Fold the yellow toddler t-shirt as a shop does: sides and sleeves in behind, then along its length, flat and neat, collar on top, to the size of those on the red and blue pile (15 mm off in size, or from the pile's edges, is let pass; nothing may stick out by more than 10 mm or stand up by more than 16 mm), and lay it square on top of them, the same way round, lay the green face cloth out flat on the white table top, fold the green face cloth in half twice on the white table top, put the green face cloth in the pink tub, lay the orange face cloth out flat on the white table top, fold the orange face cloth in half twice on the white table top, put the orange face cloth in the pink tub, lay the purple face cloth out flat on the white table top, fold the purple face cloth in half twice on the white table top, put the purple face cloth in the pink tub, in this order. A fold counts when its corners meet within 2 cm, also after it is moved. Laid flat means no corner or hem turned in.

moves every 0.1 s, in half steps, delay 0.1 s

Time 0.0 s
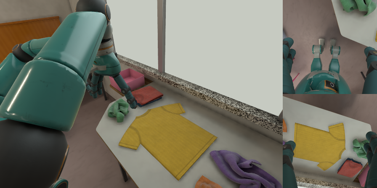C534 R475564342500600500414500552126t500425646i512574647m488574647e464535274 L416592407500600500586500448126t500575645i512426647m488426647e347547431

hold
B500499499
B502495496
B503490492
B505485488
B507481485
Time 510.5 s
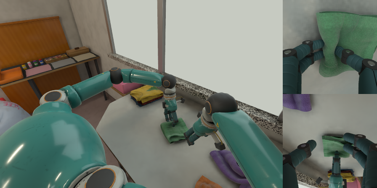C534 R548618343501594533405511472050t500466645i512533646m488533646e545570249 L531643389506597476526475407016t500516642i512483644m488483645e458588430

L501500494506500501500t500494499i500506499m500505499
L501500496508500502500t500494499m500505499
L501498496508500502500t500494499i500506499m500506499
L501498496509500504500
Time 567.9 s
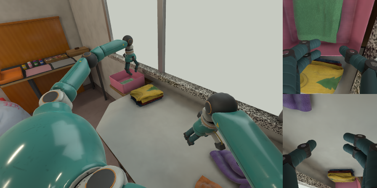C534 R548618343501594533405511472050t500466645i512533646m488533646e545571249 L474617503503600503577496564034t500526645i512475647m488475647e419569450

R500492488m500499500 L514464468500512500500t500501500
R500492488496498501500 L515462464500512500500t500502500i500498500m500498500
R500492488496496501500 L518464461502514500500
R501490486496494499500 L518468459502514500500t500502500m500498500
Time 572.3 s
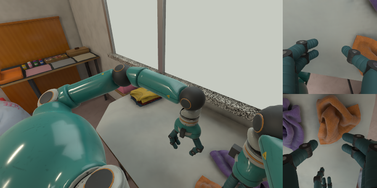C534 R555607293499600502422501437045t500469645i512530647m488530647e526567226 L533622334499600500575501434043t500531646i512471647m488471647e477565384

R502500488498498500500 L516514458498508500500
R502500488 L513512464500508498500
L509506477
hold
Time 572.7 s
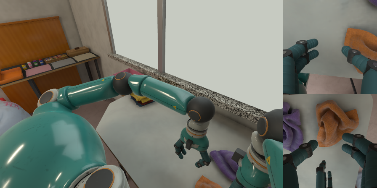C534 R556608291500600501423500436045t500469645i512530647m488530647e524567224 L537625326500600500571500429043t500531646i512471647m488471647e479569373

hold
L500500502
hold
B500495500
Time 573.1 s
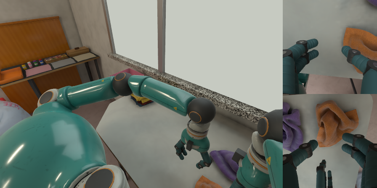C534 R556608291500600501423500436045t500469645i512530647m488530647e524567224 L537625326500600500571500429043t500531646i512471647m488471647e479569372

B500487500
B500479501
R503502496500500500500 B500474501
B500473501
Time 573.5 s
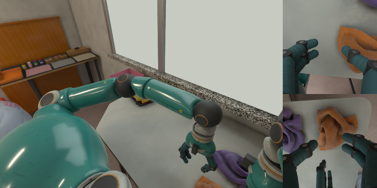C534 R560608286500600501423500436045t500469645i512530647m488530647e528567221 L541625321500600500571500429043t500531646i512471647m488471647e482569369

R500500500 B500476501
B499482501
B499490500
hold
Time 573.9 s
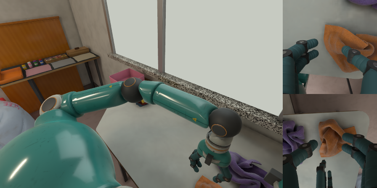C534 R566608279500600501423500436045t500469645i512530647m488530647e534567213 L547625314500600500571500429043t500531646i512471647m488471647e488569360

hold
hold
hold
hold
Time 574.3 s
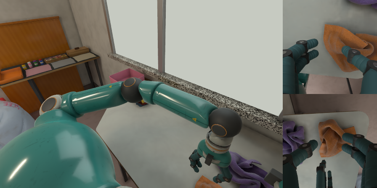C534 R566608279500600501423500436045t500469645i512530647m488530647e535567212 L547625314500600500571500429043t500531646i512471647m488471647e489569360

hold
L500502500
L500512502500502500500
L499524506500504500500t500499500i500501500
L498534508500506500500
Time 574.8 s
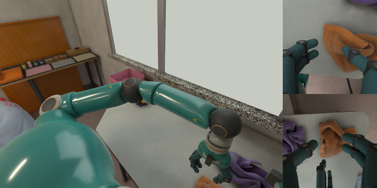C534 R566608279500600501423500436045t500469645i512530647m488530647e535567212 L547626314500600500570500429043t500531646i512471647m488471647e489569360

L498540508500508500500m500501500
L499542504500508500500t500499500
L500544502500508500500
L500544500500506500500
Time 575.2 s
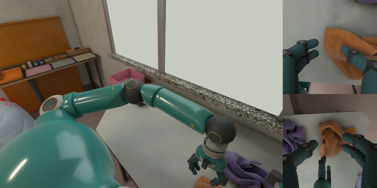C534 R566608279500600501423500436045t500469645i512530647m488530647e535567212 L547634315500600500567500425041t500530646i512471647m488471647e490574363

L500542500
L500536498500502500500
L500528498
L502516498
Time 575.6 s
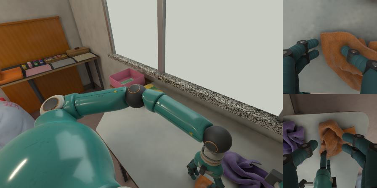C534 R566608279500600501423500436045t500469645i512530647m488530647e535567212 L546643315500600500564500423041t500530646i512471647m488472647e490578363

hold
hold
hold
L500506500t500499500i500502499m500502499
L503506496t500495499i500505499m500505499
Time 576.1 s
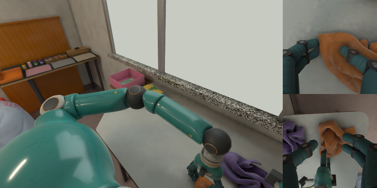C534 R566608279500600501423500436045t500469645i512530647m488530647e535567212 L547645315500600500564499423039t500528645i512471647m488472647e490579363

L505506495t500492498i500508498m500508498
Lt500492498i500507498m500507498
L503504496t500493499i500506499m500506499
L503504496t500495500i500505500m500505500
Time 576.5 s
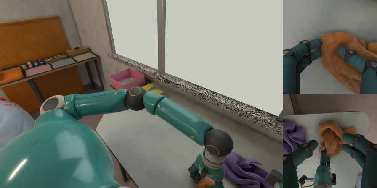C534 R566608278500600501423500436045t500469645i512530647m488530647e535567212 L548645314500600500564499423027t500522643i512478645m488478645e491580362

L503502495t500496500i500504500m500504500
L503502495t500496500i500504500m500504500
L503504495t500496499i500504499m500504499
L503504495500500500500t500496500i500504500m500504500
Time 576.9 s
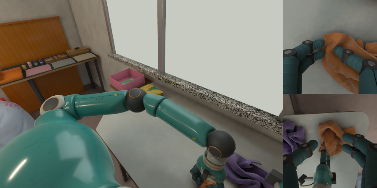C534 R566608279500600501423500436045t500469645i512530647m488530647e535567212 L548645313500600500564500423017t500516643i512482645m488483645e491580359

L503502496i500504499m500504499
L503502496t500497500i500504499
Lt500497500i500504499m500504499
hold
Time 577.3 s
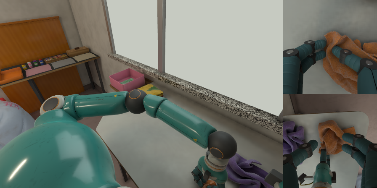C534 R566608279500600501423500436045t500469645i512530647m488530647e535567212 L549645312500600500564499423009t500512642i512486645m488486645e491581358

Lt500498500i500503500
Lt500498500m500504500
Lt500497500i500503500
Lm500504499
Lt500496499i500503499m500505498
Li500503499
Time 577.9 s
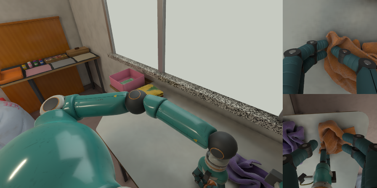C534 R566608279500600501423500436045t500469645i512530647m488530647e535567212 L549645312500600500564499423005t500511643i512489644m488488645e491581358

L500504500m500505499
hold
hold
Lt500496499
hold
hold
Li500503500m500505498
hold
hold
Lt500495499i500503499
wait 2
L500492502500496500500i500503499m500506498
L497480505502492500500
L496470507502492500500t500495498i500504499
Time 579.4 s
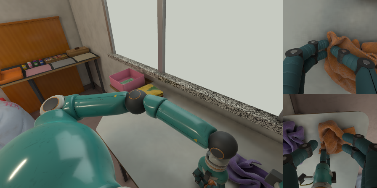C534 R566608279500600501423500436045t500469645i512530647m488530647e535567212 L549644312501600499565499424003t500510643i512490645m488489645e491580358

L496464507500490500500
L496462509500488500500
L496462511500488502500m500506498
L495464515500484502500
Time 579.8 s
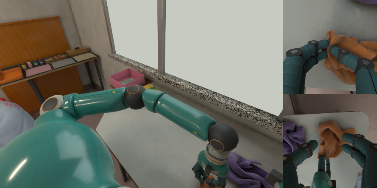C534 R566608279500600501423500436045t500469645i512530647m488530647e535567212 L549637314501600500570500429002t500509643i512491645m488490645e490576360

L494466519500480500500
L491466523500478500500
L491468525500476500500
L490472529500476500500
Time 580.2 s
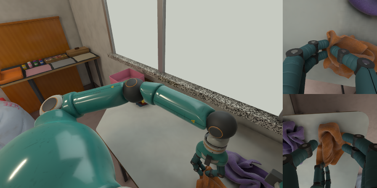C534 R566608279500600501423500436045t500469645i512530647m488530647e535567212 L547629318500600500580500440002t500509643i512491645m488490645e489571364

L487474532500474502500
L487474534500474502500
L487478534500474500500
L486482532500474500500
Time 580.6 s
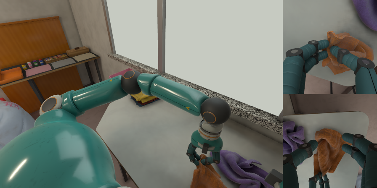C534 R566608279500600501423500436045t500469645i512530647m488530647e535567212 L544623324500600500590500456002t500509643i512491645m488490645e487566372

L486486532500474500500
L487488532500476500500
L487488532500476500500
L486490532500478502500
